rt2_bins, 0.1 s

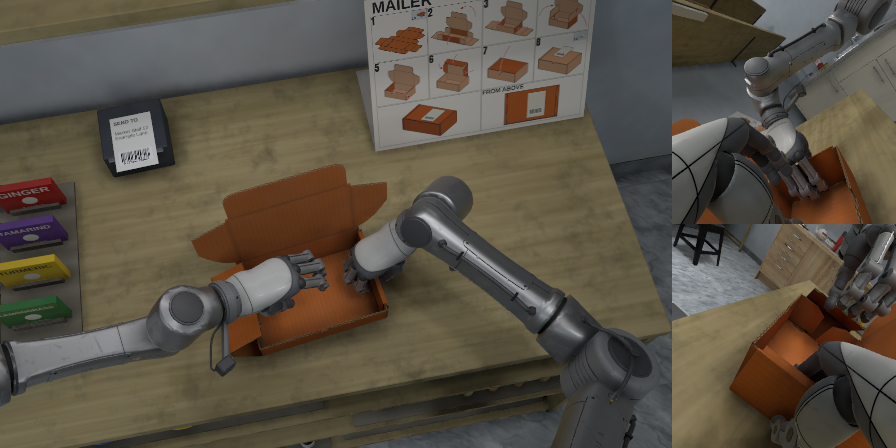R 597 -226 24, 0 0 -100, -14 99 0, 6, tips 18 45 130, 24 66 134, 6 68 133, -11 67 131. L 565 -94 126, 14 -41 -90, -29 85 -44, 45, tips 13 -20 135, 25 -82 136, 6 -81 135, -12 -82 132. Base. Camera 162 -68 1298, 40 -8 -91, -20 -98 0

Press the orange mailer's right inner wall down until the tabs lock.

0 128 127 129 128 128 128 255 128 129 129 128 124 127 128 126 129 128 127 128 128 128 128 128 128 128 145 128 128 128 128 128 128 128 128 128 128 128 128 128 128 128
